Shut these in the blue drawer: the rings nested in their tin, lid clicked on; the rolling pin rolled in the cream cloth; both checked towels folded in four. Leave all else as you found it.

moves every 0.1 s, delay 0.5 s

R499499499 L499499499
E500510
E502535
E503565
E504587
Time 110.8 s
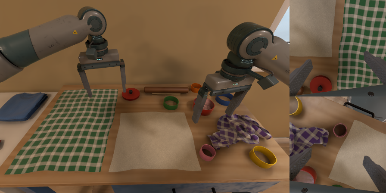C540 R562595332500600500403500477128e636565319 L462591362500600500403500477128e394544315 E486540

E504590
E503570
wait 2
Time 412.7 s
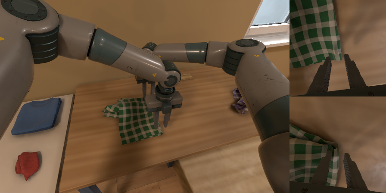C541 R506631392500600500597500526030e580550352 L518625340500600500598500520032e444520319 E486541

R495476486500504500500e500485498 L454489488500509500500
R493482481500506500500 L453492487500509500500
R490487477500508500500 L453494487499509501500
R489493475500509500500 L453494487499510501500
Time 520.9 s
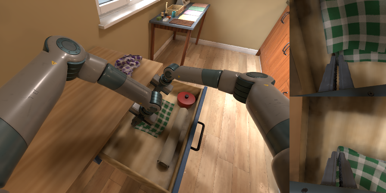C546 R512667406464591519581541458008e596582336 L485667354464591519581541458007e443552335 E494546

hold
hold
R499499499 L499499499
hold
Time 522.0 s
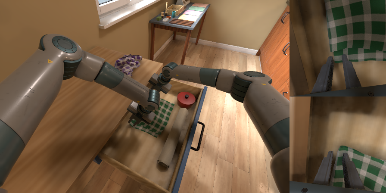C546 R510666407464591519581541458024e594582337 L483666355464591518581541458022e441551335 E494546

R501473498 L501474496
R503472496 L503471494
R504471495e506483502 L503471493
R504470494 L503471493
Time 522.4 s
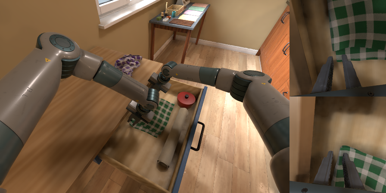C546 R509664408464591519581541458024e593581338 L482664356464591518581541458022e439550335 E494546

R505470494 L504471493
R505470493 L504471492e501480497
R506471492499500498500 L505471491499500498500e497478496
R506470490498500496500 L506471490498500496500e491480496
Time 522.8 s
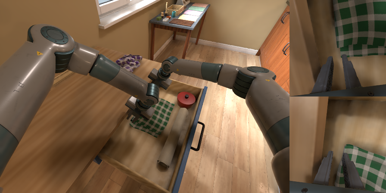C546 R509655408464591519581541458024e595576338 L482655355464591519581540458022e437543335 E494546

R506470490497500493500 L506471489497500494500
R507472488495500491500 L506472488496500492500
R507473488494500490500 L507472488495500490500
R508472489494500489500 L507473488494500489500
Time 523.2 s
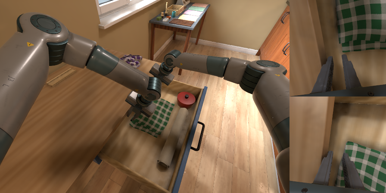C546 R511646406464591519581541458024e599570338 L483646353464592518581540458021e437536334 E494546

R508472488494500489500 L508472488494500489500
R508471488495500489500 L508472488494500489500
R508471488495500489500 L508472488494500489500
R508472488495500489500 L507472488494500489500
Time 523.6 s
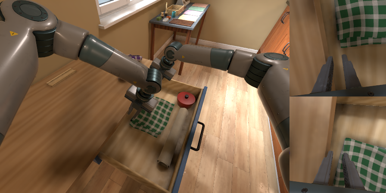C546 R513637403471594516584533457024e598563339 L485637350471594515584533457022e431530332 E494546

R507473489494500489500 L507473489495500490500
R507474489494500490500 L507474490495500490500
R506477490495500491500 L506477490496500492500
R505480491496500492500 L505481492496500493500
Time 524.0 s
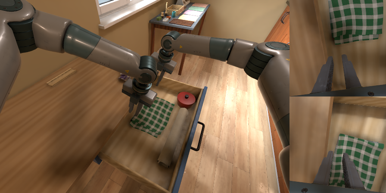C546 R516629399482598509587520455024e595555340 L488628346482598509587520455022e422527330 E494546

R504485493 L504486493497500495500
R503490496498500496500 L503491495498500496500
R501494497
R500497498
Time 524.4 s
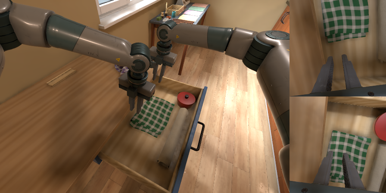C546 R519620396493600503588508454024e590548342 L491620343494600503588507454022e415525328 E494546

hold
hold
hold
hold
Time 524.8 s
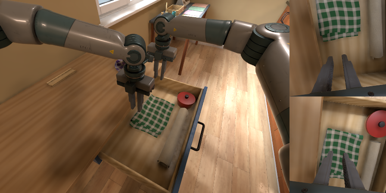C546 R520616394499600500589501454024e588545342 L492616341500600500589501454022e412524327 E494546

R500499499
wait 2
R501498497 L498498500500501500500
R501497495500499500500 L497498502500502500500
R502496492500498500500 L495497506501504501500
R503494489500497500500 L492496509501506501500
R504492485501496500500 L489495514502508501500e494500498
R506490482500495500503 L485494518503510501503e492499497
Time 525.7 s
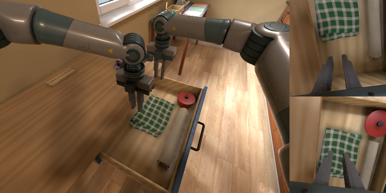C546 R520615394500600500589500454024e588545342 L492616341500600500589500454022e412524327 E494546

R507488478500493500500 L482493522503513501500e490499496
R507487475500492500500 L480492525503515502500e488500496
R508487473500492500500 L480492527503516502500
R509488472500492500500 L480492529504516502500
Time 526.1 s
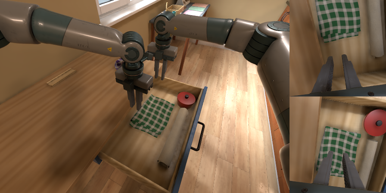C546 R521614391500600500590500456024e590544341 L490615344499600501586501449022e410524327 E494546

R511488472499493500500 L480492529504516502500
R511489472499492500504 L480493529504516502500
R512490472499492500500 L480493529504516502500
R513492472499492500500e518494491 L480494530504516502500
